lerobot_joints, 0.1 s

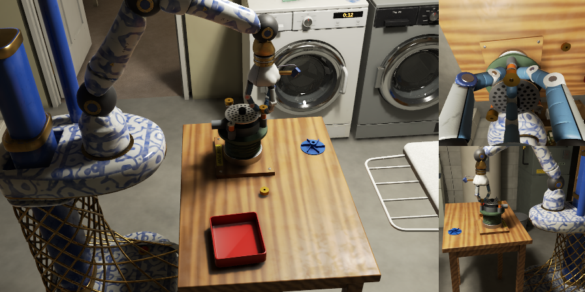R joints 4 26 10 92 -5 63 131, 542 27 990, 0 0 -100, -57 -82 0, 20, tips 0 -18 146, 15 8 146, -16 9 147. Torso joints 508. Base. Camera 410 -1197 1784, -1 80 -61, 100 -3 -4
{"j1.pos": 3.9, "j2.pos": 25.6, "j3.pos": 9.7, "j4.pos": 91.8, "j5.pos": -4.8, "j6.pos": 62.7, "j7.pos": 131.4, "grip.pos": 14, "thumb_x.pos": 0.0, "thumb_y.pos": -18.3, "thumb_z.pos": 146.1, "index_x.pos": 15.1, "index_y.pos": 8.2, "index_z.pos": 146.1, "middle_x.pos": -16.3, "middle_y.pos": 9.2, "middle_z.pos": 146.5, "t1.pos": 508.0, "forward.pos": 0.0, "left.pos": 0.0, "turn_left.pos": 0.0}

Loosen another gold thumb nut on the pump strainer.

{"j1.pos": 7.6, "j2.pos": 25.7, "j3.pos": 14.5, "j4.pos": 92.1, "j5.pos": -7.0, "j6.pos": 62.8, "j7.pos": 106.1, "grip.pos": 4, "thumb_x.pos": 0.0, "thumb_y.pos": -4.3, "thumb_z.pos": 139.1, "index_x.pos": -2.9, "index_y.pos": -0.8, "index_z.pos": 136.1, "middle_x.pos": 3.7, "middle_y.pos": -2.8, "middle_z.pos": 135.5, "t1.pos": 508.1, "forward.pos": 0.0, "left.pos": -0.1, "turn_left.pos": 0.0}
